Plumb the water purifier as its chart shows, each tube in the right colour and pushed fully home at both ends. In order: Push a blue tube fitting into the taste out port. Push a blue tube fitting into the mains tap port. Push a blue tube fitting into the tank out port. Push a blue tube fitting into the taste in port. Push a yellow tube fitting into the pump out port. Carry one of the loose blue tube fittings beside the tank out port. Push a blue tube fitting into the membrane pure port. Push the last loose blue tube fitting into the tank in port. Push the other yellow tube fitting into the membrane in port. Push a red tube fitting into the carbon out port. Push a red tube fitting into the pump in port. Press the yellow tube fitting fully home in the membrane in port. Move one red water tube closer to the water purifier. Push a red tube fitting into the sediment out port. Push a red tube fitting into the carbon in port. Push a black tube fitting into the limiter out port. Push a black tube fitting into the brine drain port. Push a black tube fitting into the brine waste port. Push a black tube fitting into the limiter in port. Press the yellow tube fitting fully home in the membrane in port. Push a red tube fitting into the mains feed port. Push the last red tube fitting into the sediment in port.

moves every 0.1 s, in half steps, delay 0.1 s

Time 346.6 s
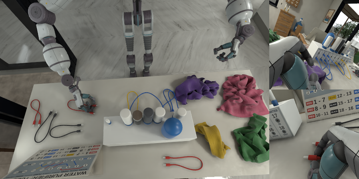C564 R412741336570571492489500401006t525541633i526580636m509554592e344644457 L624695402411543488495517598012t524465633i526419635m508446593e657647540

Rt499502500
Rt500502500
Rt500503500
hold
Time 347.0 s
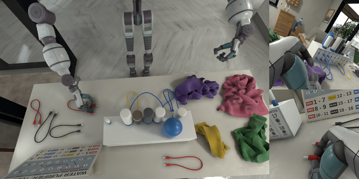C564 R412741336570571492489500401003t525544633i526580636m509554592e344644457 L624695402411543488495517598012t524465633i526419635m508446593e657647540

hold
Rt499502500
R499502497t499502500
R500502493t499502500
R501502491t500502500
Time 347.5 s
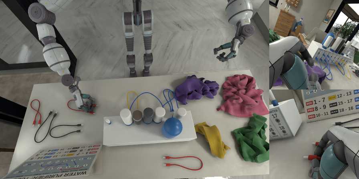C564 R412741336570571492489500401001t524546633i526580636m509554592e344644457 L624695402411543488495517598012t524465633i526419635m508446593e657647540

Rt500503500
R499502497
Rt500498500
Rt500504497i501492497m500501500
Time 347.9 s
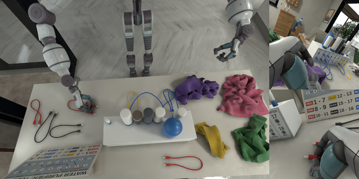C564 R412741335570571492489500401000t524548634i526581636m509554592e345644456 L624695401411543488495517598012t524465633i526419635m508446593e657647540

Rt502513492i503484493m500500497
Rt503520488i504479489m500500496
Rm500500496
Rt503520488m500500496
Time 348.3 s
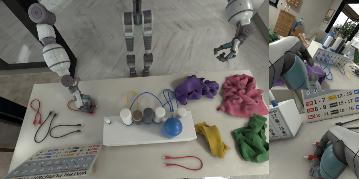C564 R412741335570571492489500401000t524548633i526577634m509554589e345644456 L624696401411543488495517598012t524465633i526419635m508446593e657647540

Ri504481490m500500496
Rt503519489i504482491m500500496
Rt502515491i503485493m500500496
Rt501512494i500488495m500500496
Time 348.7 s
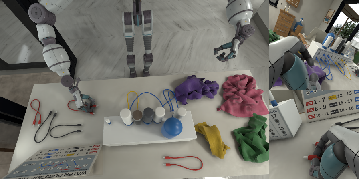C564 R412741335570571492489500401000t525549633i529577635m509554584e345645456 L624696401411543488495517598012t524465633i526419635m508446593e657647540

Rt501509495i499491496m500500496
R500492500m500501497
R500480500
R500462500
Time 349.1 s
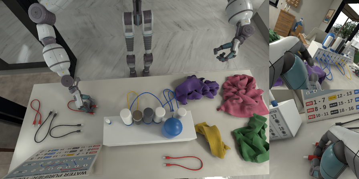C564 R412740335570571492489500401000t524549633i527577635m509555579e344643456 L624696401411543488495517598012t524465633i526419635m508446593e657647540

R502452504502502501500
R506448506501504503500
R509452508501506503500t501510494i501490495m500501500
R510456511502508501500t502512493i502488494
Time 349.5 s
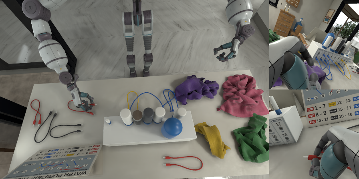C564 R412731336570571491487500401000t524549633i527577635m509555578e341634455 L624695401411543488495517598012t524465633i526419635m508446593e657647540

R510456511502510501500t502515491i503485492
R511460512501510503500t502517490i503483492
R513462513501512503500t503519488i504481490e493438488
R512464515502512504500t503520487i504480489e494446494
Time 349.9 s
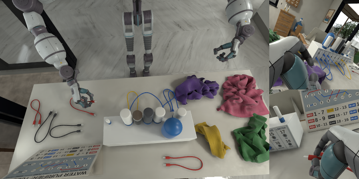C564 R415722338568572486480500402000t524549633i526577635m509556578e339620453 L624695401411543488495517598012t524465633i526419635m508446593e657647540

R511466516502512504500e495452497
R515454517502516504500t503520488i497482489e494450501
R527440529503524507500t505520487i496481488e489454514
R537420535503532507500e484470528
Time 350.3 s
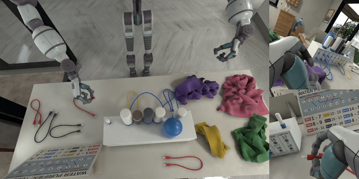C564 R418712341564574478467500406000t522549633i530577635m509556578e336607455 L624696401411543488495517598012t524465633i526419635m508446593e657647540

R540420542505536508500e485492531
R541418540505536508500e494496517
R541418540505536508500e501488498
R540416538506536506500e509482479
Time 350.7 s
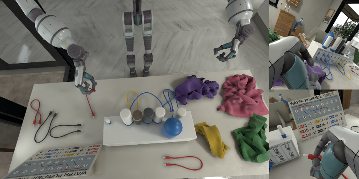C564 R424697348554577466446500416000t523549633i527576635m509556578e334606459 L624696402411543488495517598012t524465633i526419635m508446593e657647540

R542422539507536507500
R543418537507536507500
R541414536506536506500
R543416537506536506500e541470424
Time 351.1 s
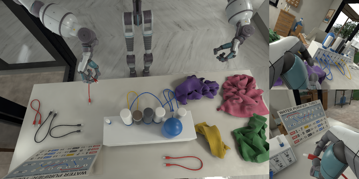C564 R432679357540580456425501433000t523549633i527576635m509556578e337603453 L624696401411543488495517598012t524465633i526419635m508446593e657647540

R547420537507536507500e553464410
R559430538508532505500e567466400
R575454539508528505500e580476390
R583488537507518504500e592494390
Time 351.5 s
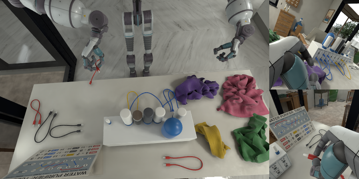C564 R442662366524584451410501457000t523549633i527576635m509556578e350595431 L624696402411543488495517598012t524465633i526419635m508446593e657647540

R588522530505504503500e587512406
R583556522503494502500e576530423
R577566514500488500500t506519489i504482490e565538440
R571574512501484498500t505515492i503485492m500500499e557542451
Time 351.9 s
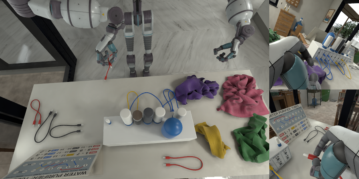C564 R460668372521586453409500458000t523549633i527576635m509556578e367600415 L624696401411543488495517598012t524465633i526419635m508446593e657646540

R570576509503484499500t504511494i500489494m500500498e557546456
R572574503500488500500i498488493m500500499e564548456
R574572493t504514492i501486492e574548455
R574572481501500498500t504516490i502484491m500500501e576562459
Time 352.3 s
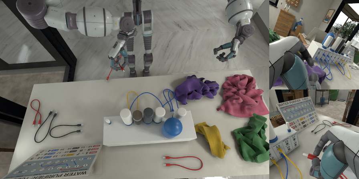C564 R473682374525586456413500450000t524549633i527576635m509556577e377607407 L624695401411543488495517598012t524465633i526419635m508446593e657646540

R573568471501506498500t505518489i503482490e575580468
R571560460500512500500t505520488i504481489e577590476
R567552448498520499500e582592484
R564548441498526499500e583592489
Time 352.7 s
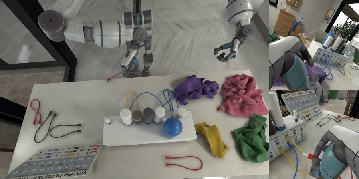C564 R489697368523586455411500454000t524549633i529576635m509556578e394623400 L624696401411543488495517598012t524465633i526419635m508446593e657646540

R561546435498528499500i496480487e585586493
R554546428498528499500e583574496
R544546421498528499500t506520487i495481489e581560500
R531546418498526499500
